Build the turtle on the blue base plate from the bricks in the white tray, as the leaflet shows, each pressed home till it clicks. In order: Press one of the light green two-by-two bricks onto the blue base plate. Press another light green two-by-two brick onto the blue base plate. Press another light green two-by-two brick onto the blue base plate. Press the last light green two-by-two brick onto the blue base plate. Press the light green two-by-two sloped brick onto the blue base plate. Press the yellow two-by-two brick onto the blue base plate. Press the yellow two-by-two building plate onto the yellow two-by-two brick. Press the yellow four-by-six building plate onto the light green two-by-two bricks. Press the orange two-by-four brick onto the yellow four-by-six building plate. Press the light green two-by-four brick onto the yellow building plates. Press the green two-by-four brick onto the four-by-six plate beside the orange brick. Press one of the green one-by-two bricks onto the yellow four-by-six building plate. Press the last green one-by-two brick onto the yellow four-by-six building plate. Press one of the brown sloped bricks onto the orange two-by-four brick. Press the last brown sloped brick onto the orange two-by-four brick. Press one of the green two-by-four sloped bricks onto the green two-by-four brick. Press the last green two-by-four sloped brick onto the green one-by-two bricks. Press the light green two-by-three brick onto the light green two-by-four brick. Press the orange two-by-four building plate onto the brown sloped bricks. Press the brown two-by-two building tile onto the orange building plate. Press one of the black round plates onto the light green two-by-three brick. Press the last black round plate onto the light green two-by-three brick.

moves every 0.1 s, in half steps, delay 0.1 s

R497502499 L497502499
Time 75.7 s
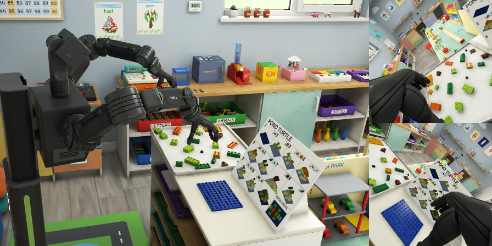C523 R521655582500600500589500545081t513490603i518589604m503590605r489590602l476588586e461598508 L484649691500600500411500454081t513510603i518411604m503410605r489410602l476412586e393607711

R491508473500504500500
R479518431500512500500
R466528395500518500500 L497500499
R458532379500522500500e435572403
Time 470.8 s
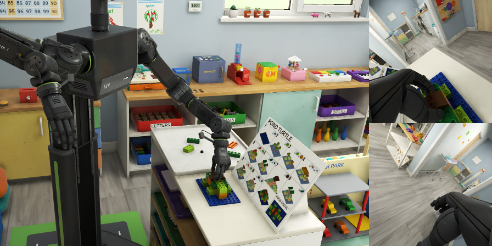C523 R422617499500600500563501422081t513490603i518589604m503590605r489590602l476588586e341555546 L539705605483598496476500597032t513484605i520439606m506440606r491464547l482465542e500647687

Lt500512500i500486500m500485500r500501504l500501503
L500502500t500515500i500483500m500479500r500503504l501502503
Lt500514500i500486500r500502504l500501504
Li500492499r500501504
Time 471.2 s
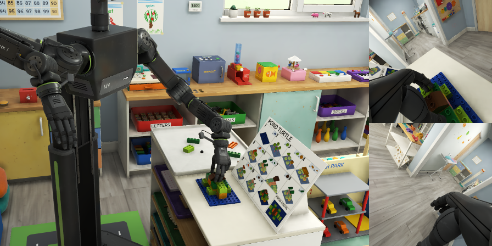C523 R422617499500600500563501422081t513490603i518589604m503590605r489590602l476588586e341555546 L539705605483598496476500597054t513494605i520427606m506427606r491465550l482466545e500647687

Lm500496499l500500503
Lm500499500
Lm500501500r500500501
L499500503
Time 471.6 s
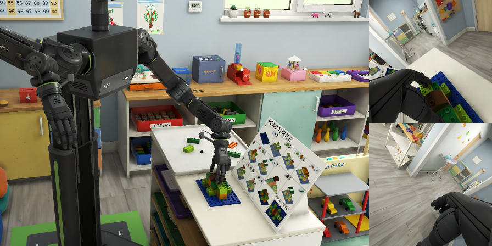C523 R422617499500600500563501422081t513490603i518589604m503590605r489590602l476588586e341555546 L539705605483598496476500597078t513506605i520416605m506415605r491466555l482467549e500647687

hold
L499500503
L499496503
L498488501
L499476503500498500500
L498460512499492503500
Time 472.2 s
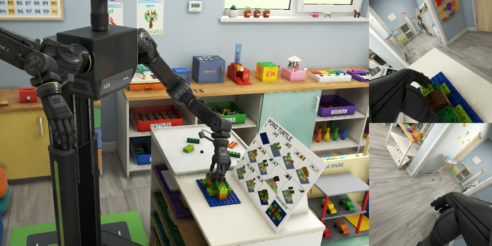C523 R422617499500600500563501422081t513490603i518589604m503590605r489590602l476588586e341555546 L539704605483598496476500597078t513506605i520416605m506416605r491466555l482467549e500647687

L497448525499484503500
L492456551498474505500
L487472574497464508500
L484486593495456509500
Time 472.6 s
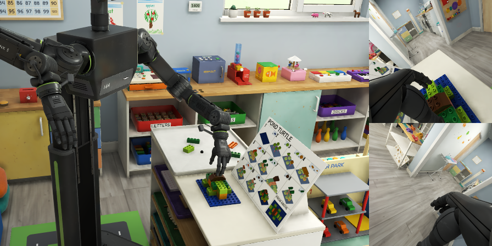C523 R422617499499600500563501422081t513490603i518589604m503590605r489590602l476588586e341555546 L539697607482598495470500595078t513506605i520416605m506416605r491466555l482467549e499644694

L483494602495454509500
L483500608495452509500
L482504611493452509500
L480506616493452509500
